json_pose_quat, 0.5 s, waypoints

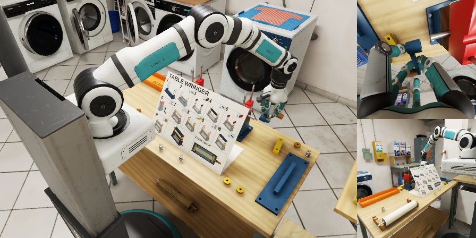R 685 -281 146, 0 0 -100, 93 36 0, 63, tips 0 -45 147, 10 -3 149, 6 9 149, -37 51 147, -11 -3 149. Base. Camera -219 -546 879, 56 50 -67, 66 -75 -1
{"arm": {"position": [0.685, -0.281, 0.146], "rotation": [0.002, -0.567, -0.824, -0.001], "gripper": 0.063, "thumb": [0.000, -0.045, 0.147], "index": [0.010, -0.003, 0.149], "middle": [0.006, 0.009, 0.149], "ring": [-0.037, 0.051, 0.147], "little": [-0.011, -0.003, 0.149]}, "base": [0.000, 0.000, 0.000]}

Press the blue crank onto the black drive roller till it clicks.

{"arm": {"position": [0.685, -0.267, 0.126], "rotation": [0.000, -0.586, -0.811, -0.003], "gripper": 0.049, "thumb": [0.000, -0.044, 0.147], "index": [-0.002, 0.000, 0.143], "middle": [0.000, 0.000, 0.144], "ring": [-0.036, 0.051, 0.147], "little": [0.003, 0.001, 0.142]}, "base": [0.000, 0.000, 0.001]}
